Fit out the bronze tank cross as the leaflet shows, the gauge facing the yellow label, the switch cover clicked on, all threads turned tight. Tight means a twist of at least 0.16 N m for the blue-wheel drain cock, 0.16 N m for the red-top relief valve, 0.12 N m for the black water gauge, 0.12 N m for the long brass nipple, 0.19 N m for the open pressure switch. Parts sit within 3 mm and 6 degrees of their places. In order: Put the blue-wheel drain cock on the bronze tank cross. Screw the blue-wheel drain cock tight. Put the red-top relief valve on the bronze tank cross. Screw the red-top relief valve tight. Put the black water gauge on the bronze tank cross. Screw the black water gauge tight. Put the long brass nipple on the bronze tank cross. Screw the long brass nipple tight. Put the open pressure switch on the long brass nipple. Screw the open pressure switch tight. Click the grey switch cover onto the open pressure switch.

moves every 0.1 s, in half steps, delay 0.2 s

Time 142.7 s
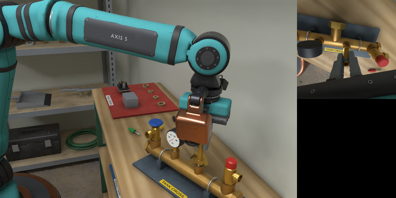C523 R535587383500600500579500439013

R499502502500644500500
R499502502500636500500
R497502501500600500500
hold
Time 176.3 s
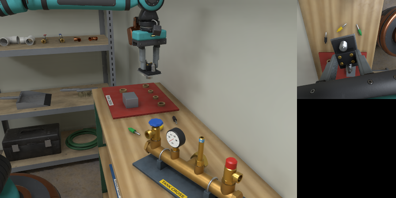C523 R504561466500600501413500450040

R556498340498488499500
R556500341498488499500
R557500341498488499500
R556500340498490499500
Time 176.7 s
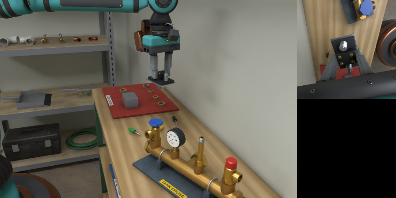C523 R514561441500600501417501444040

R556500339497490500500
R556500340497490500500
R556502342499490502500
R555504348500492500500
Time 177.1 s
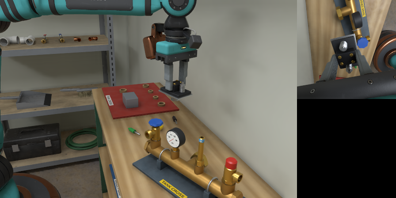C523 R523561416500600501421500439040

R549510362498492499500
R542514382498494499500
R529520415
R518522445
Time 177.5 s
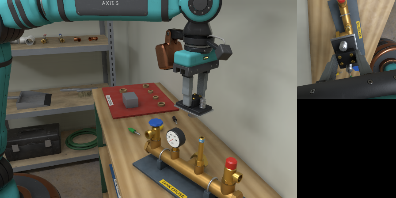C523 R532562392500600501424500435040

R508518472
R502510489
hold
R499500502
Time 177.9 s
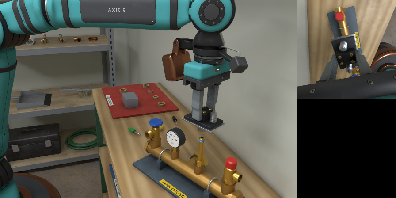C523 R535566382500600500424500435040

hold
hold
hold
hold
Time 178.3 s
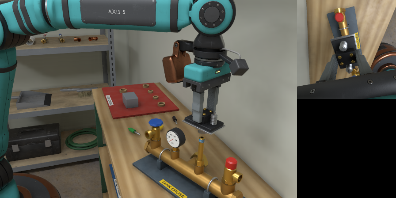C523 R535567382500600500424500435040

hold
R499496504
R498496506
hold
hold
R497494503
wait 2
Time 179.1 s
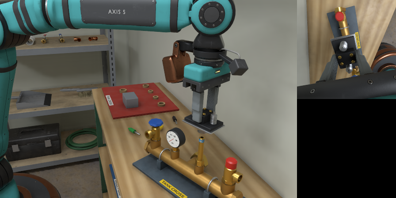C523 R535567383500600500424500435040

R499502502500502500500
R499510502500504500500
R499518502
R499520502500504500500
R497518500
R497514500
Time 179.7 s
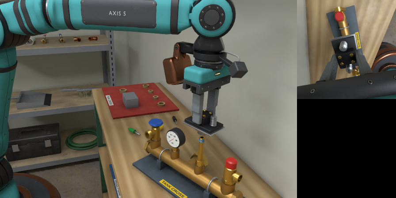C523 R535569383500600500423500436040

R496510502
R497506503
R497504503
hold
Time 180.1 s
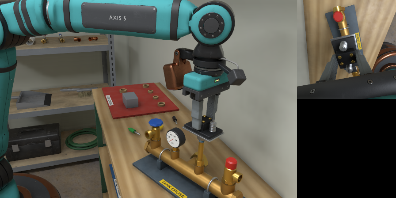C523 R535572383500600500423500437040

hold
R499500502500544500500
R499500502500588500500
R499500502500624500500
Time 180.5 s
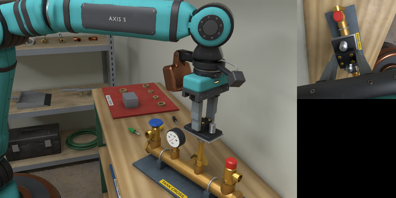C523 R535573383500600500423500436040

R499500502500636500500
R497500501500640500500
R498500502500640500500
R498500502500642500500
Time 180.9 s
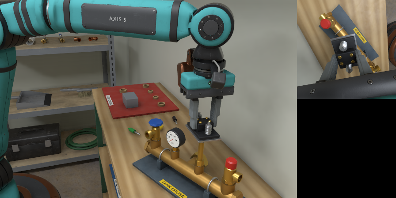C523 R535573383500600500401500487040

R498500501500642500500
R498500501500642500500
R497500502500642500500
R497500503500642500500
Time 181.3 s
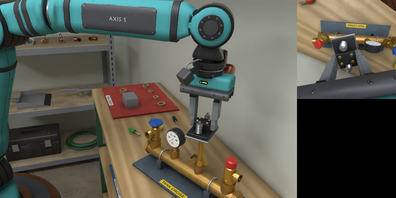C523 R535573383500600500421500561040

R496500502500640500500
R497500501500640500500
R498500502500640500500
R498500502500642500500
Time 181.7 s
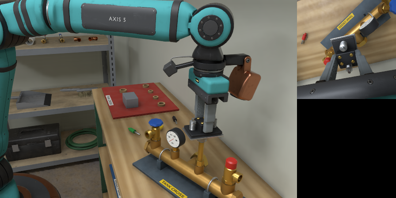C523 R535573383500600500497500600040

R497500503500642500500
R497500504500642500500
R497500502500642500500
R497500503500642500500
